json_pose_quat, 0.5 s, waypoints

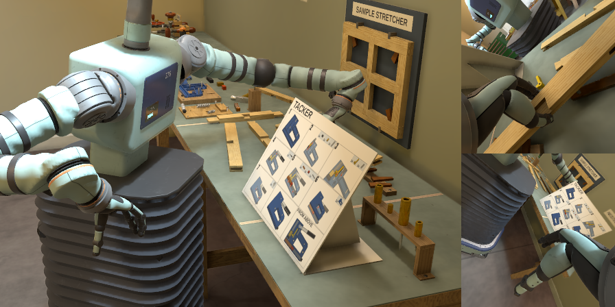R 221 -420 141, -1 0 -100, 34 94 -1, 81, tips 13 -10 103, 18 89 104, 3 90 105. L 460 433 65, 0 0 -100, 52 86 0, 35, tips 13 -15 104, 17 -62 105, 3 -62 105. Base. Camera 730 -1224 693, -31 87 -37, 94 33 0
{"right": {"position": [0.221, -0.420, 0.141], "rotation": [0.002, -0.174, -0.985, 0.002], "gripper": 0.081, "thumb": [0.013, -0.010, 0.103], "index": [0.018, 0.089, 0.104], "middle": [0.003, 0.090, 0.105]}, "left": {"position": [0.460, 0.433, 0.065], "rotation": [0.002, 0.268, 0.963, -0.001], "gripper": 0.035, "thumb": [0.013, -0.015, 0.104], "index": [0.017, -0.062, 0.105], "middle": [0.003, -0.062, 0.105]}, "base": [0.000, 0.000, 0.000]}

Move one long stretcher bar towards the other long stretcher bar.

{"left": {"position": [0.460, 0.432, 0.066], "gripper": 0.020, "thumb": [0.014, -0.034, 0.100], "index": [0.017, -0.050, 0.102], "middle": [0.003, -0.056, 0.103]}, "base": [-0.002, -0.002, 0.303]}
